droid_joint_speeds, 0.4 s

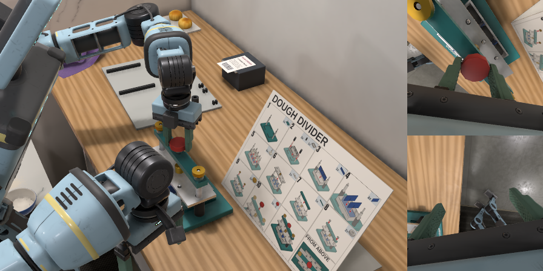R joints 142 64 -93 104 -76 105 -99, 468 -363 1058, 0 0 -100, -64 -77 0, 110. L joints 130 20 -89 96 101 -93 143, 487 46 993, 0 0 -100, 92 -39 0, 45. Torso joints 385. Base. Camera 577 -953 1789, -2 79 -61, 100 2 -1

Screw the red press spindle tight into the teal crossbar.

[-0.01, 0.00, 0.00, 0.00, 0.00, -0.01, 0.00, 0.00, -0.04, 0.00, 0.03, 0.00, -0.03, -0.02, -0.93, 0.66, 0.002, 0.000, 0.000, 0.000]
